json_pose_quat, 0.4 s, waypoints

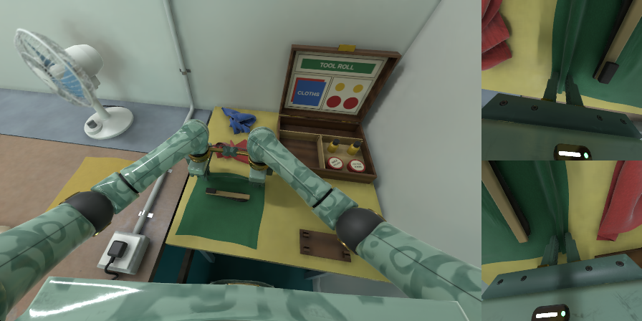R 463 -35 793, 1 0 -100, 99 -11 1, 15. L 482 147 793, 0 0 -100, -99 11 0, 16. Base. Head 3 54. Camera 132 4 1380, 58 3 -81, 5 -100 0
{"right": {"position": [0.463, -0.035, 0.793], "rotation": [0.002, 0.744, 0.668, 0.004], "gripper": 0.015}, "left": {"position": [0.482, 0.147, 0.793], "rotation": [0.001, 0.666, -0.746, 0.001], "gripper": 0.016}, "base": [0.000, 0.000, 0.000], "head": [0.051, 0.949]}

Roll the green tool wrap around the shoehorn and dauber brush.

{"right": {"position": [0.458, -0.035, 0.790], "rotation": [0.000, 0.744, 0.669, 0.002], "gripper": 0.007}, "left": {"position": [0.476, 0.148, 0.790], "rotation": [0.004, 0.667, -0.745, -0.004], "gripper": 0.007}, "base": [0.000, 0.000, 0.001], "head": [0.053, 0.949]}
